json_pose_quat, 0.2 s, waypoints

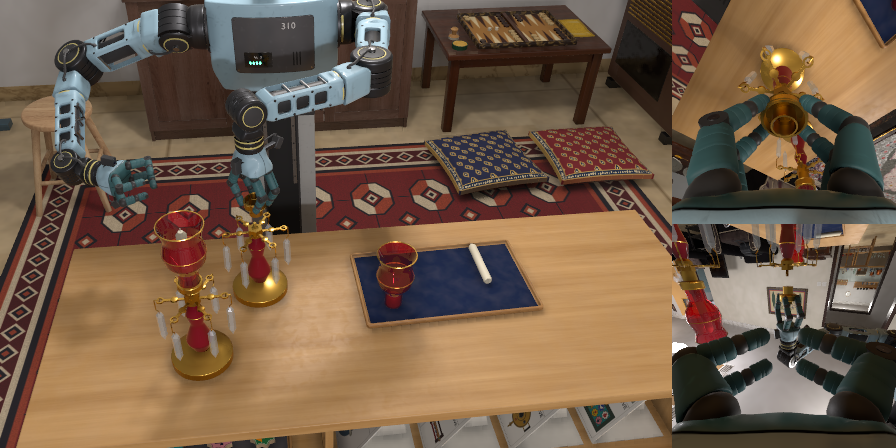R 409 -291 257, 40 92 -1, -92 40 0, 24, tips 19 -20 109, 19 20 109, -19 20 109, -19 -20 109. L 495 -65 263, 1 0 -100, 72 69 1, 29, tips 19 23 130, 19 -22 131, -19 -23 131, -19 23 130. Base. Camera 1660 -7 1118, -78 8 -62, 10 100 1
{"right": {"position": [0.409, -0.291, 0.257], "rotation": [0.589, -0.388, 0.595, 0.387], "gripper": 0.024, "thumb": [0.019, -0.020, 0.109], "index": [0.019, 0.020, 0.109], "middle": [-0.019, 0.020, 0.109], "ring": [-0.019, -0.020, 0.109]}, "left": {"position": [0.495, -0.065, 0.263], "rotation": [0.003, 0.392, 0.920, 0.003], "gripper": 0.029, "thumb": [0.019, 0.023, 0.130], "index": [0.019, -0.022, 0.131], "middle": [-0.019, -0.023, 0.131], "ring": [-0.019, 0.023, 0.130]}, "base": [0.000, 0.000, 0.000]}

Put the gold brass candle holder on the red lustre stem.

{"right": {"position": [0.409, -0.290, 0.257], "rotation": [0.590, -0.387, 0.597, 0.382], "gripper": 0.023, "thumb": [0.019, -0.019, 0.109], "middle": [-0.019, 0.019, 0.109], "ring": [-0.019, -0.019, 0.109]}, "left": {"position": [0.496, -0.071, 0.248], "rotation": [0.003, 0.389, 0.921, 0.000], "gripper": 0.015, "thumb": [0.018, 0.001, 0.121], "index": [0.019, 0.014, 0.111], "middle": [-0.018, 0.015, 0.110], "ring": [-0.019, -0.014, 0.111]}}
